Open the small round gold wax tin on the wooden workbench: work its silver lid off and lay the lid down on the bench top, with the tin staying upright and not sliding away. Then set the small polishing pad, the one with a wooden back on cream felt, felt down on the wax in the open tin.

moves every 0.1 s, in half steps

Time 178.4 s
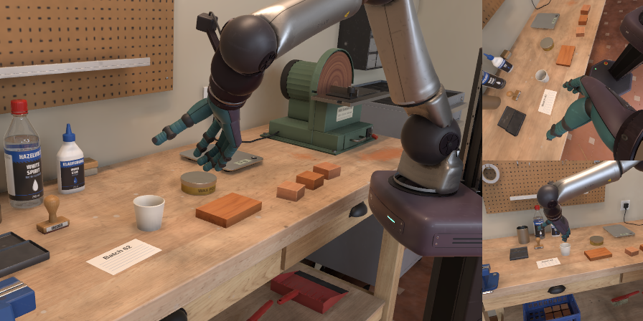C518 R479560454428569509550542575096t515488623i521606624m504606625r487607622l472604602e560487488

R503498503
Rt500499499i500502499
Rt500492497i500509496m500505498r500503499
Rt498485492i500517490m500514492r500510495l499505497
Rt499481487i500521485m500518487r500513491l499511492
Rt499484487i500517487m500517486r500519485l498517485
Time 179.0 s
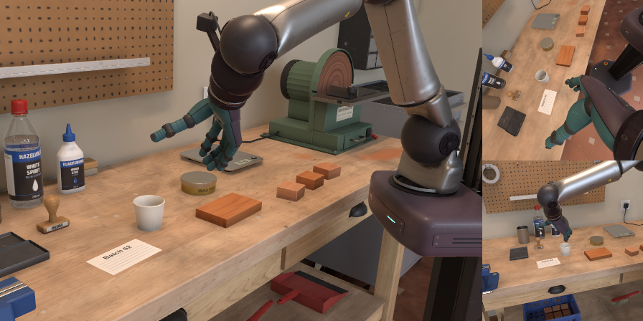C518 R479560454428569509550542575096t514474616i521621617m504619618r487616617l471610599e560487488

Rt501490491i500511490m500511491l499513488
Ri500504495m500506495r500509493
Rt501498498i500501498r500504497l499505494
Rt501501500i500498501m500499501r500499501l500501498
R511504518501500499500t500509508i500488510m500488510r500488510l502489511
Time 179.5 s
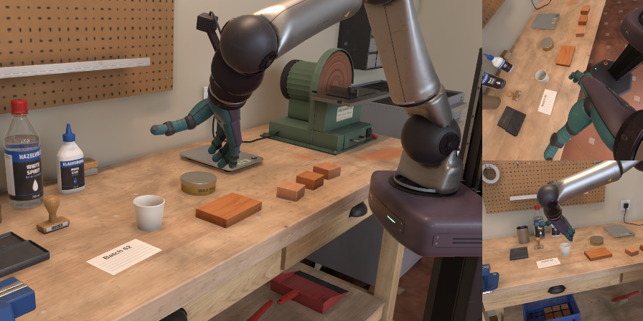C518 R479560454428569509550542575096t515464607i521629608m504630608r487630605l470624585e560487488

R526512543503498497500t500512510i500488510l502491510
R544520573507498495500t500511508i500486510m500488509r500488509l502491508
R559528598510498493500t500508505i500486509m500488508r500487508l501489509
R570532613511498491500i500487507m500488507r500487506l500489508
R573536622512496490500t500504502i500486505m500487504r500487504l500488507
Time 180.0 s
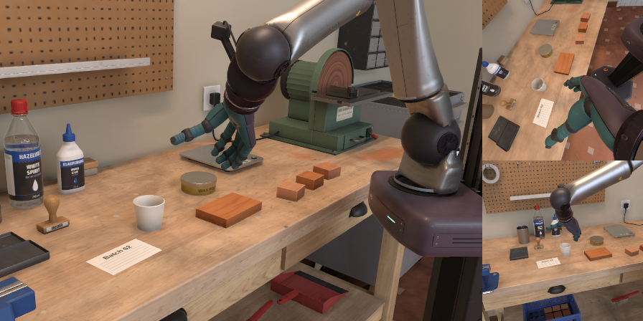C518 R487564467430571511551537578096t515478618i521608623m504610624r487609620l472605602e567483493

R574538623512496490500t500504502i500488502m500487502r500489501
R576538624512496490500t500507504m500494501
R576538624511498488500t500508504m500495500r500496500
R576538624511498488500t500512504
R576538624511498488500t500506502i500498501m500499500
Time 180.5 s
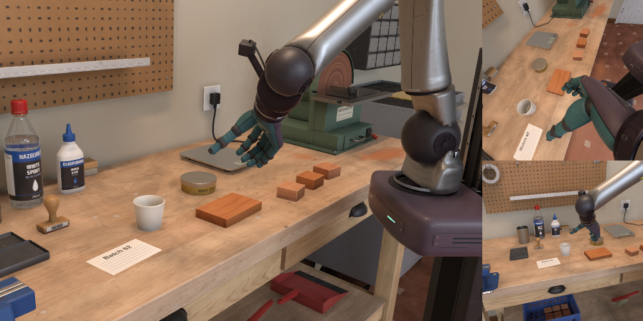C518 R501571490435574515551528582092t515489623i521596625m504597625r487598621l472598606e580478500

R576538624512498490500t500519503i500489501m500495500
R577538623512496490500t500507501i500497500m500498500
R577538623512496490500t500519502i500493500m500495500
R577538623512496490500t500495498i500507499m500502500
R576538621512498490500
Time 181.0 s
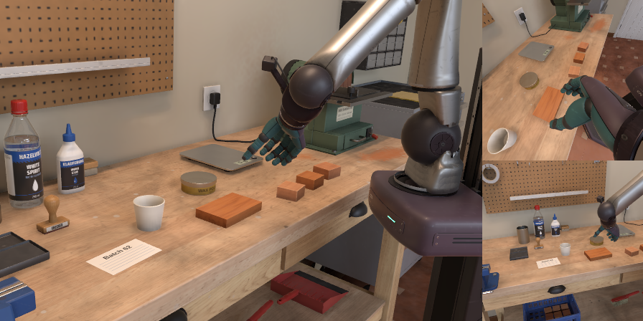C518 R515579514440577519550518585070t515507626i521589626m504593625r487597621l472598606e592476504

R574538623512498490500
R574538623512498490500
R576540621512496490500t500499500
R576540621512496490500
R576540621512498490500
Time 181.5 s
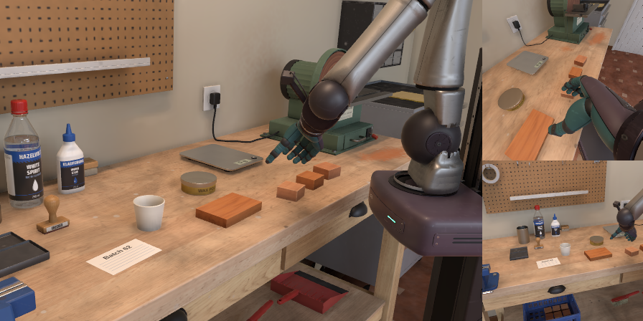C518 R529587537444579524549507587084t515497624i521596625m504596625r487597621l472598606e598475505

R574538620512498490500
R571536612512498490500
R565532601511498491500
R548524574507498493500
R530514547
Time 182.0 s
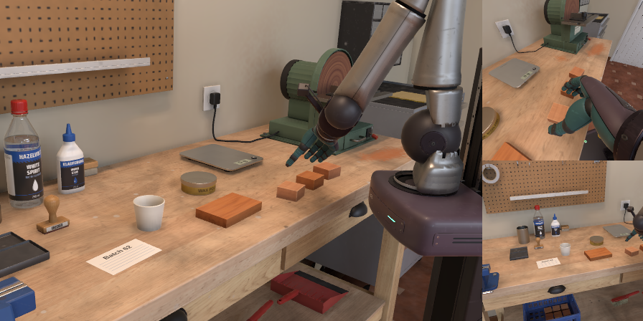C518 R542593558449581529547498588084t515497624i521596625m504596625r487597621l472598606e594475506

R515506522503500497500
hold
hold
hold
R497506503
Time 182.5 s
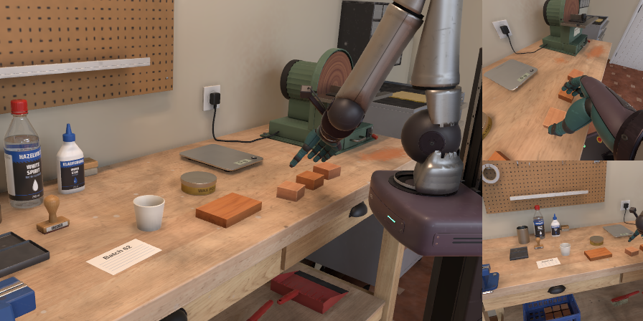C518 R544594561450581530547497588084t515497624i521596625m504596625r487597621l472598606e593475507

R487532505
R475564507500498500500
R468590508
R468602508
R478594507
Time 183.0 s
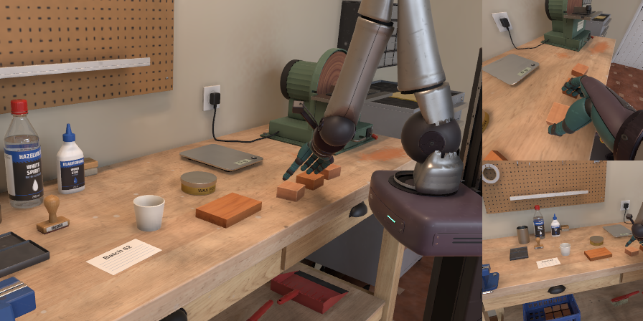C518 R540605562450581530546496589084t515497624i521596625m504596625r487597621l472598606e571481513

R487578505
R494550503
hold
hold
hold
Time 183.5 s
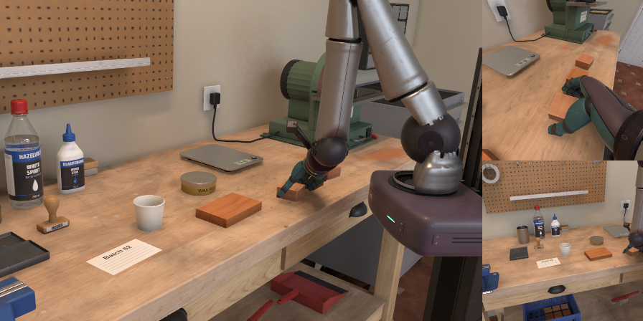C518 R538615563449581530546497589084t515497624i521596625m504596625r487597621l472598606e556489519

hold
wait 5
Rt500506500i500494500m500495500r500494500l500504498
hold
Rt500505500i500494500m500495500r500495500
Rt500505500i500494500m500495500r500495500
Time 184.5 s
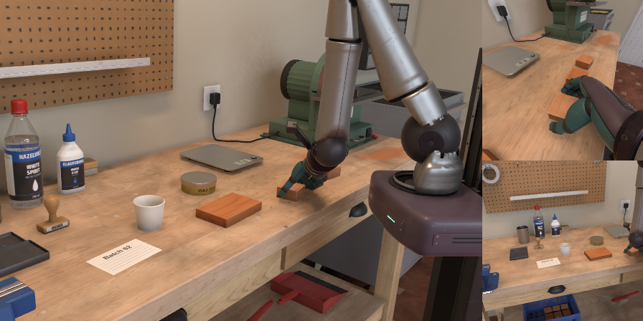C518 R538616563449581530546497589071t515503624i521589625m504591625r488591621l472601604e556489519

Rt500505500i500494500m500495500r500495500
Rt500505500i500494500m500495500r500495500l499504498
Rt500505500i500494500m500495500r500495500
Rt500505500i500495500m500495500r500495500l500503498
Rt500504500i500495500m500495500r500495500
